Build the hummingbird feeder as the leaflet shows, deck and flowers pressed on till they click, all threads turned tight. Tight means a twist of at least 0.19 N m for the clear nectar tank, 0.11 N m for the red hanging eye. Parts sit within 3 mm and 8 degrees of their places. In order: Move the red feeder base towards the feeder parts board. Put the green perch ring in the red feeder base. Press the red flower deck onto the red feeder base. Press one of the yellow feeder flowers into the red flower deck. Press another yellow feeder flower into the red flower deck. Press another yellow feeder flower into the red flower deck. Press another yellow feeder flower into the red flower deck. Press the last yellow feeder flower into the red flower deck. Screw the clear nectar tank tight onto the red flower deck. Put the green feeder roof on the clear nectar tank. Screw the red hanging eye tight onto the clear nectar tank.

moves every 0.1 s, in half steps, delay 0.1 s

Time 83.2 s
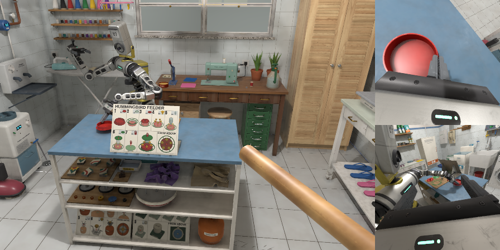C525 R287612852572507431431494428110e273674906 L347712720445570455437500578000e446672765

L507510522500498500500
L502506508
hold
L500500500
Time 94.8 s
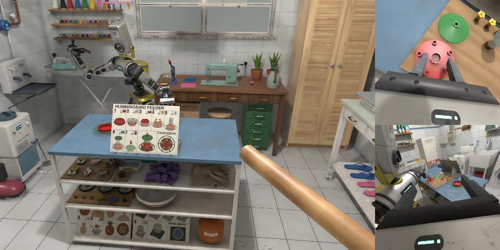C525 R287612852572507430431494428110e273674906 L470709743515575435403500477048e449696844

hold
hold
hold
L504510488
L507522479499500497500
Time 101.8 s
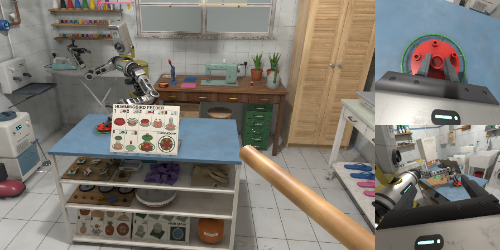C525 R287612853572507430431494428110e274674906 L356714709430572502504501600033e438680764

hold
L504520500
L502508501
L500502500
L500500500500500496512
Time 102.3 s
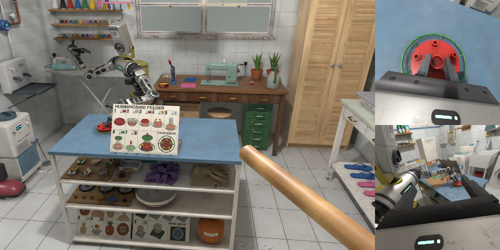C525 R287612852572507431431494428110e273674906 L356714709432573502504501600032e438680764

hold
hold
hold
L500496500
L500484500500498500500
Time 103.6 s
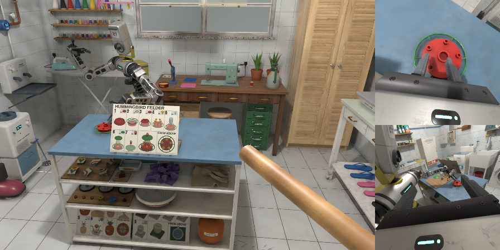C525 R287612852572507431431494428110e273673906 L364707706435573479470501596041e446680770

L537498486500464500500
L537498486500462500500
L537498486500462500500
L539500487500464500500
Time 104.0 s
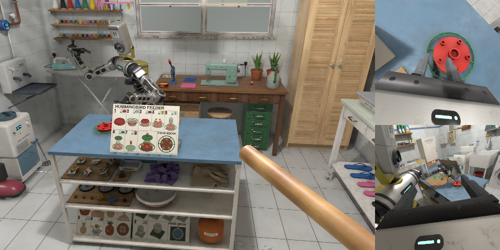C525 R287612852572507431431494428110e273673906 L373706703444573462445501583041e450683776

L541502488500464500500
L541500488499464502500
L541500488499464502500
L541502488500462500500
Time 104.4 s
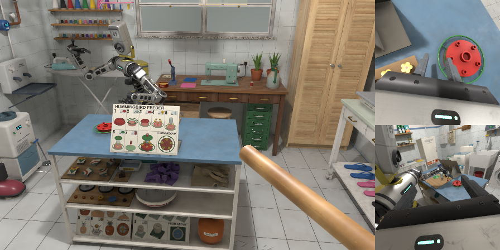C525 R287612852572507431431494428110e273673906 L381706700456573448424500565041e451686781

L540504489500462500500
L540504489500464500500
L540504489500464500500
L540508489500462500500
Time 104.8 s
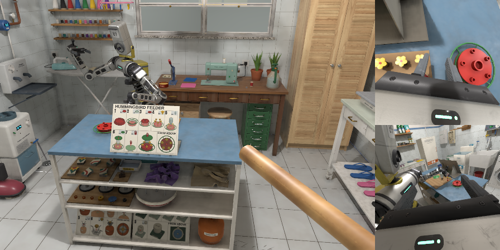C525 R287612852572507431431494428110e273673906 L390706697472573437409500541041e451689784

L539508491500464500500
L531506494500474500500
L520506497500482500500
L511506497498490499500
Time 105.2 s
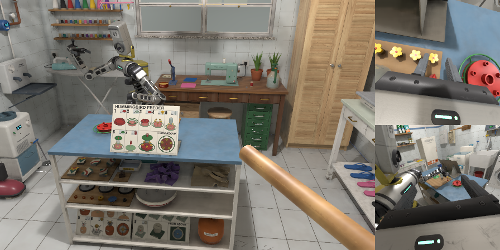C525 R287612852572507430431494428110e273673906 L399708696488573432401499516041e449692785

L504502497500496500500
hold
hold
hold
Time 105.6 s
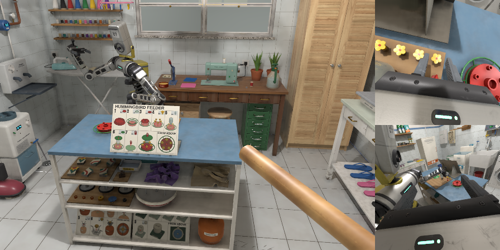C525 R287612852572507430431494428110e273673906 L400708695492572432401499511041e448692785

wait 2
L498512490499498497500
L499522481
L498528483
L499528488
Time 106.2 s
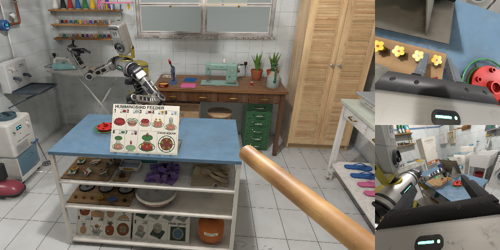C525 R287612852572507430431494428110e273673906 L400711693493572431401501511041e447692784

L498522495
L498514499
L500508500
hold
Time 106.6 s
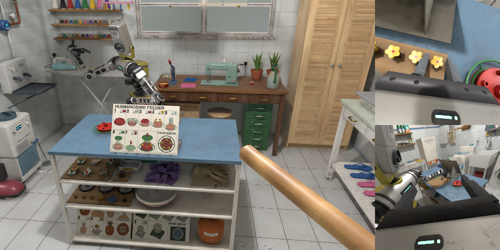C525 R287612852572507430431494428110e273673906 L400716692493572431401501511041e446693785

hold
L500500500500500500460
hold
hold
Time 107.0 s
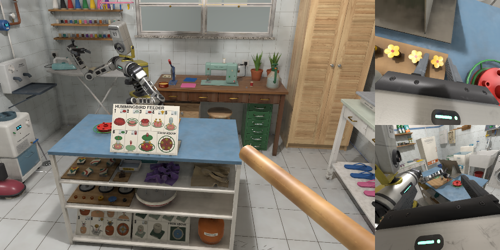C525 R287612852572507430431494428110e273673906 L400716691493572431401501511033e446693785

hold
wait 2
L499484502
L496468503500502500500
L480460508500510500500
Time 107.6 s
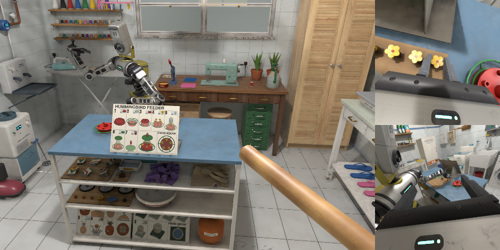C525 R287612852572507431431494428110e273674906 L400715692493572431401501511029e447693784

L458462514500520500500
L434466522500528500500
L417470528500532500500
L411476532500536500500
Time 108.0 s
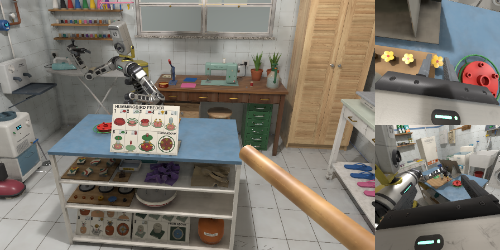C525 R287612852572507431431494428110e273674906 L391707694484572433403501524029e447690781

L410482533500536500500
L409486535502536501500
L410488536502536501500
L411496539499536502500
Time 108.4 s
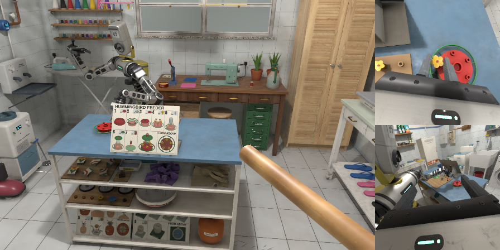C525 R287612852572507431431494428110e273674906 L371702702467572440413501549029e444687774

L416504539499534502500
L437508530500526500500
L460512520502518501500
L480510512502510501500
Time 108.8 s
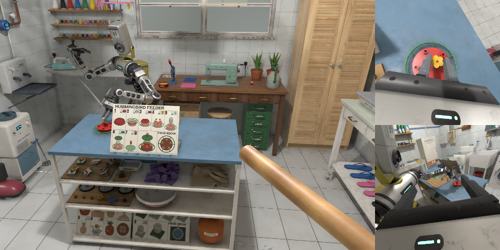C525 R287612852572507430431494428110e273673906 L353702709454572449427501568029e440684769

L493504505500504500500
hold
hold
L500500500
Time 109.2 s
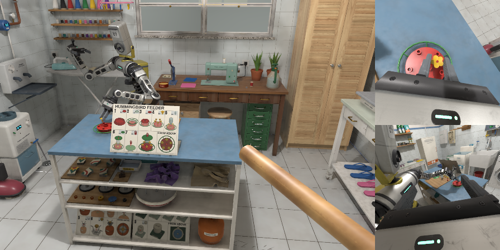C525 R287612852572507430431494428110e273673906 L351704711451572452430501572029e440684768

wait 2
L490502490
L479502480
L475506475
L474512477
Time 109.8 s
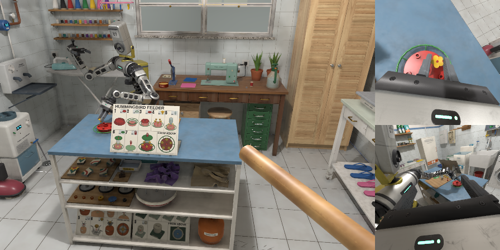C525 R287612852572507430431494428110e273673906 L348704708451573452430501572029e438683766

L483516484
L492518494
L496518498
L500518500
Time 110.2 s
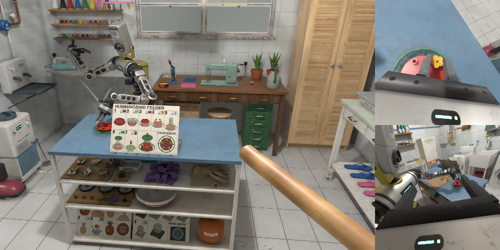C525 R287612852572507430431494428110e273673906 L344708705451573452430501572029e434684764

L502518501
L502520501
L502518501
L503524504
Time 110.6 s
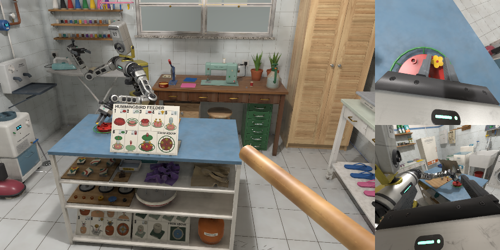C525 R287612852572507430431494428110e273673906 L344710705450572451430501572029e434685765

L504528505
L504530505
hold
hold
L502516501
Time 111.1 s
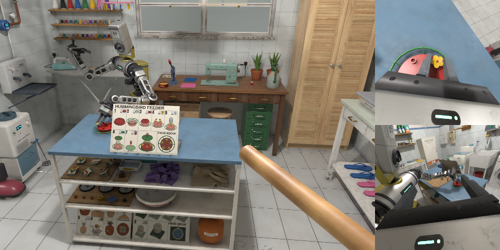C525 R287612852572507430431494428110e274674906 L344711705449570450430501572029e435686766

L500506500
L500502500
L500500500501500498511
hold
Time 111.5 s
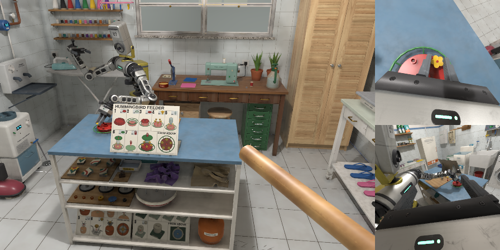C525 R287612852572507431431494428110e273674906 L344711705450572452430500572029e434685765

hold
hold
L501496498
L501482498500498500500
L505468498500494500500
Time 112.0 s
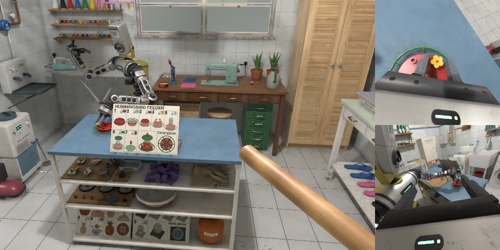C525 R287612852572507431431494428110e273673906 L344711705451572451430501572040e434685765

L521468495500482500500
L540474489500470500500
L550484486500464500500
L556490484500462500500
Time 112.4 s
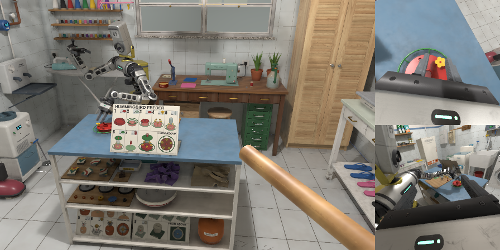C525 R287612852572507431431494428110e273673906 L349704704457572445422501562040e435684765

L558496485500462500500
L559498486500462500500
L559498486500462500500
L559498486500462500500
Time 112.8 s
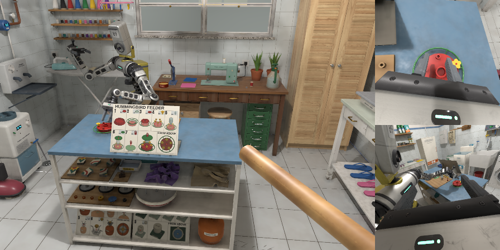C525 R287612852572507431431494428110e273673906 L362703701475572435407500537040e437686768

L559502486500462500500e507500504
L558502488500462500500e518480496
L558502488501462498500e524464488
L558504488501464498500e524458485
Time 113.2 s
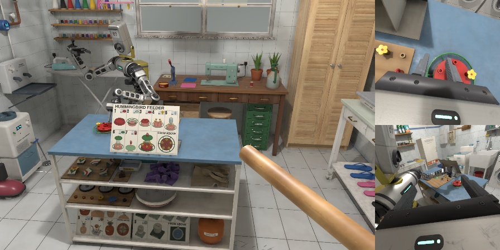C525 R287612852572507431431494428110e273673906 L375703698494572431400500509040e439685769

L560506489500462500500e523458487
L559504491500462500500e518458487
L559506491500462500500e516458486
L559508491500462500500e512458486
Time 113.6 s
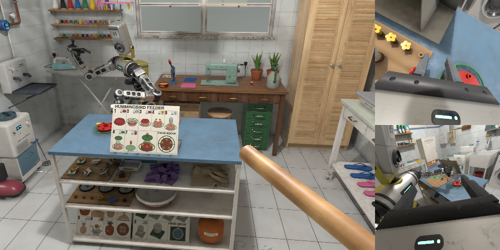C525 R287612852572507430431494428110e273673906 L388703696514572432402500480040e444676766

L557510492500462500500e509458487
L557510492500462500500e506458485
L557512492501464498500e503460486
L553514494501464498500e501470489
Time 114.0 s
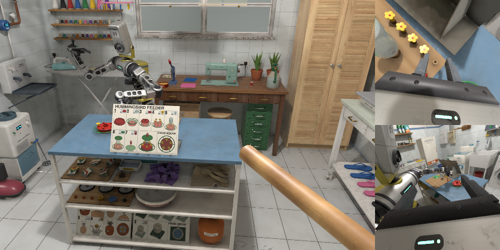C525 R287612852572507430431494428110e273674906 L401705694533572439412499453040e446667763

L540514497500472500500e498482492
L528512499500482500500e498486495
L516506500500490500500e498486495
L505502498500496500500e498488495
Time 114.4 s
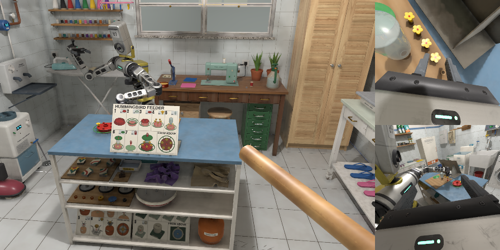C525 R287612852572507430431494428110e273673906 L410708693545572447424500435040e446662761

L501500498500498500500e499494497
L500500500e500498500
hold
hold
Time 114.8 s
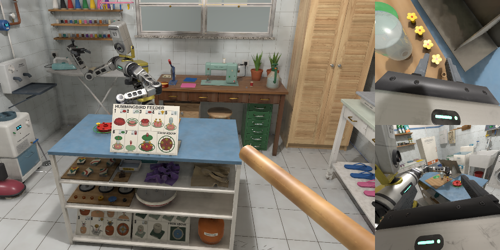C525 R287612852572507431431494428110e273673906 L411709693546572448426500433040e446661760

hold
L506510492
L512520486
L509526487502500501500
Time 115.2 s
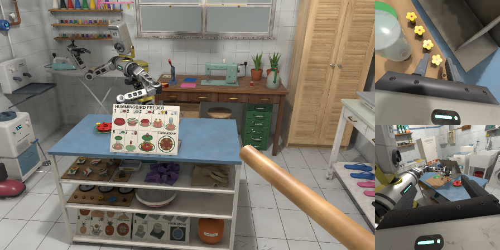C525 R287612852572507430431494428110e274673906 L412710692546572448426500433040e446661760

L506528492
L503522495
L501514498
L500506500
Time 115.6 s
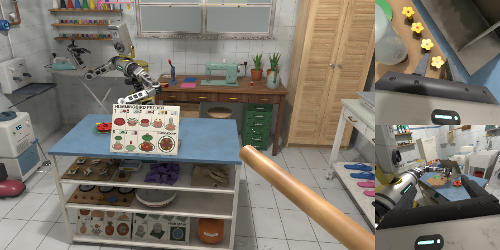C525 R287612852572507430431494428110e274673906 L413715690546572449426500433040e445661760

hold
hold
L500500500500500500460
hold
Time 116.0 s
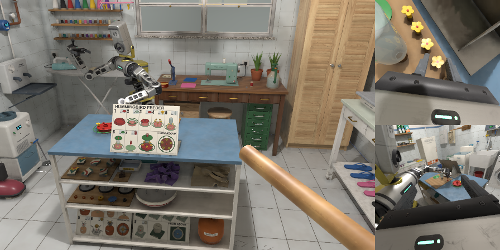C525 R287612852572507430431494428110e274673906 L414716690546572448426500433040e445661760

hold
hold
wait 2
L499484502
L497468501500502500500
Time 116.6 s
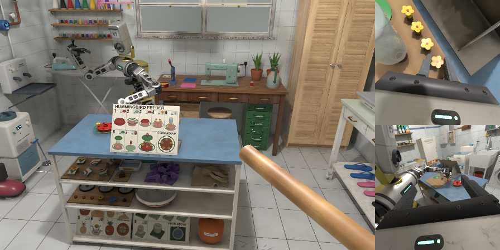C525 R287612852572507431431494428110e274673906 L414716690546572448426500433029e445661760

L490470502500510500500
L483476502501520498500
L473482504500528500500
L465484506500532500500
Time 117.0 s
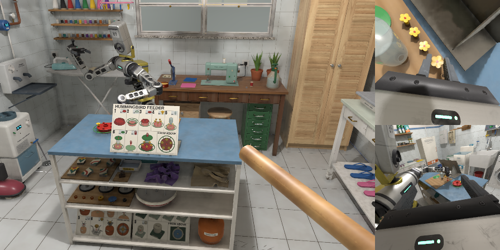C525 R287612852572507431431494428110e274673906 L411709691540572444419500442029e447662762

L460486508498536499500
L458488507500536500500
L458490507500536500500
L457490509500536500500
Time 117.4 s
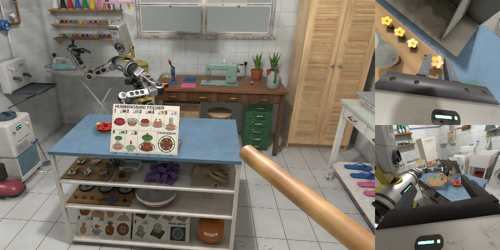C525 R287612852572507431431494428110e274673906 L402706692524572435406500465029e450664765

L457492509500536500500
L456494510500536500500
L456492510499536502500e508498506
L456492510500536500500
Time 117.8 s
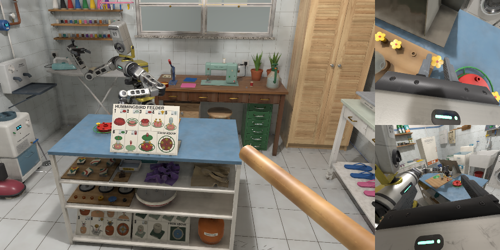C525 R287612852572507431431494428110e274673906 L392704694506572431400501493029e452666767

L456492510500536500500
L454492510502536501500
L456494510500536500500
L456496510499536502500
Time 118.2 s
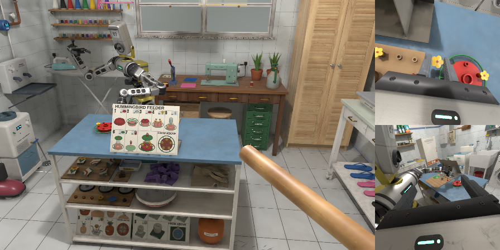C525 R287612852572507431431494428110e273674906 L382703696487572432402501520029e453665768

L458496511499536502500
L458496511500536500500
L456498510500536500500
L456498510500536500500e493480487
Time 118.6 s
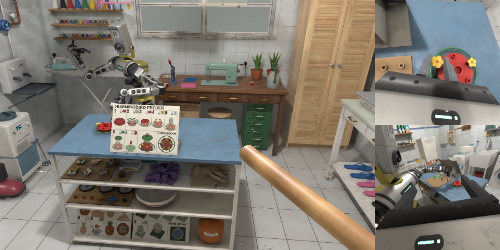C525 R287612852572507431431494428110e273674906 L372702699468572438411500546029e453665768

L458502511500536500500
L460504511500534500500
L470506509502526501500
L481508506502516501500
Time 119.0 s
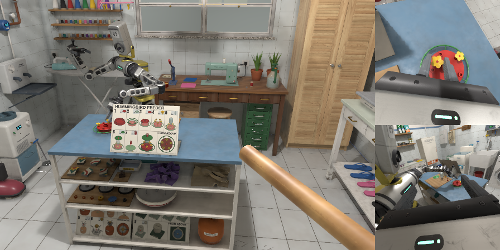C525 R287612852572507430431494428110e273674906 L363702701453572449426501568029e452661765

L492506502500510500500
L497504501
hold
hold
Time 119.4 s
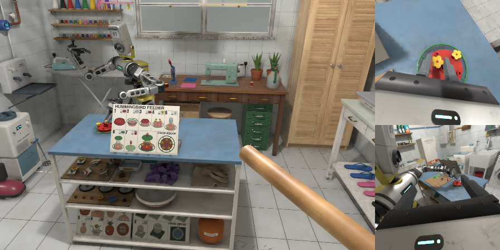C525 R287612852572507430431494428110e273674906 L361704702450572452431500572029e451660764

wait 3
L490500490
L479502480
L472506476
L474510477
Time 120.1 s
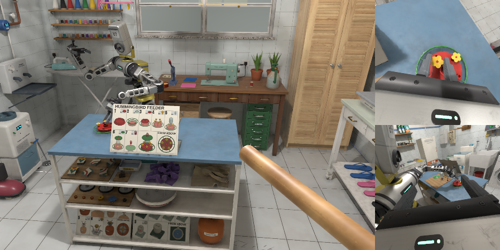C525 R287612852572507430431494428110e273674906 L359704699450572452431500572029e449657762

L482514483
L491518491
L499518497
L500518500
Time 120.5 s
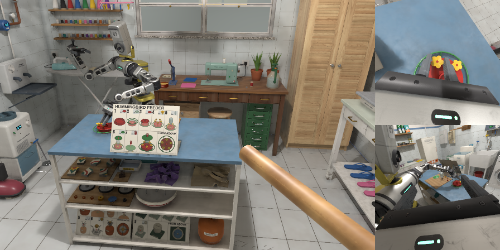C525 R287612852572507430431494428110e273674906 L355707695450572452431500572029e443651757

L500518500
L502520501
L503518504
L504522505
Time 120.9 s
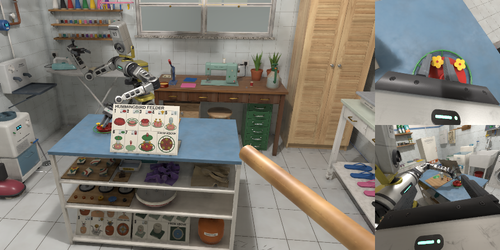C525 R287612852572507430431494428110e273673906 L355710695450572452431500572029e443650756

L504526505
L507526504
L507526504
hold
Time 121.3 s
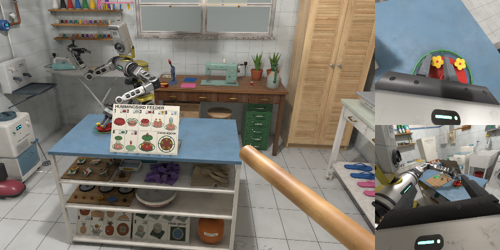C525 R287612852572507430431494428110e274674906 L355711696449570451431501572029e443650756

hold
L504514502
L501504498
L501500498
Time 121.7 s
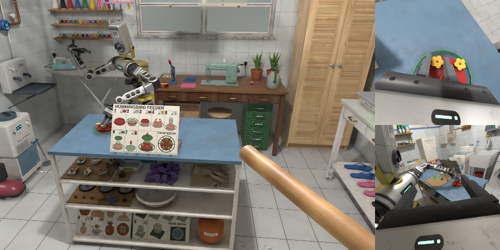C525 R287612852572507430431494428110e273674906 L355711696449571451431500572029e443651756

L501498498501500498511
hold
hold
hold
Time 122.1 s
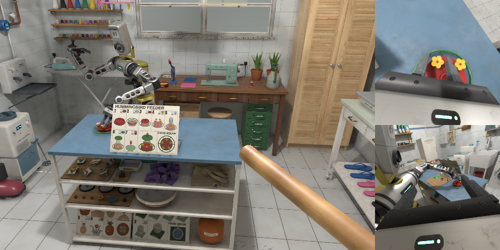C525 R287612852572507431431494428110e273674906 L355710695450572452431500572040e443651756

L499498502
L500484500
L503470499500496500500
L513470498500484500500
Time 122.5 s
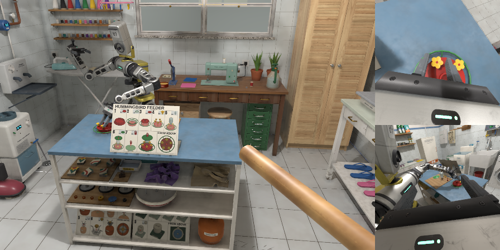C525 R287612852572507431431494428110e273673906 L355708695450572452430500572040e443651757

L523478494501472498500
L532484490500466500500
L539490491500464500500
L540494492500462500500
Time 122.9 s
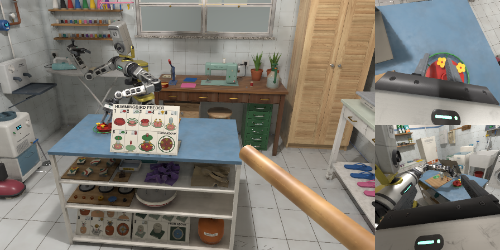C525 R287612852572507431431494428110e273673906 L361703694462572442417500555040e445654758

L540496492500462500500
L540498492500464500500
L540498492500464500500
L542498493500464500500
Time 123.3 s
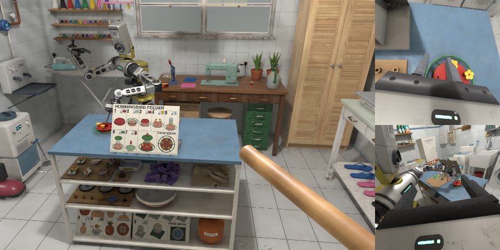C525 R287612852572507431431494428110e273674906 L370702693479572434405500530040e446657760

L542498493500464500500
L541500495500464500500
L541500495500464500500
L543502496501464498500
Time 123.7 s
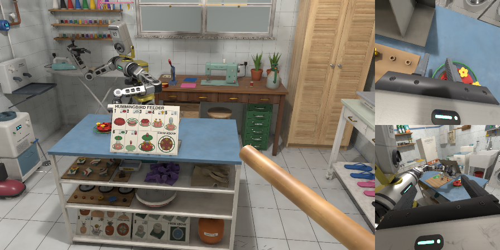C525 R287612852572507430431494428110e273674906 L379702691498572431400499503040e446657760

L543502496501464498500
L541502495500464500500
L541502495500464500500
L542502498500464500500
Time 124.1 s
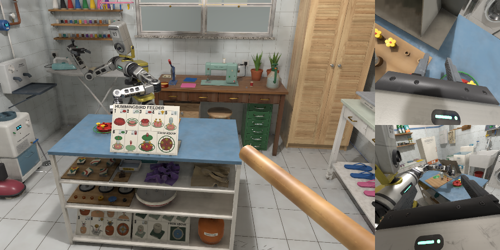C525 R287612852572507430431494428110e273674906 L389702690517572433403499475040e445656758

L541502499500462500500
L541504499502462501500
L540504497500464500500
L541504499501464498500
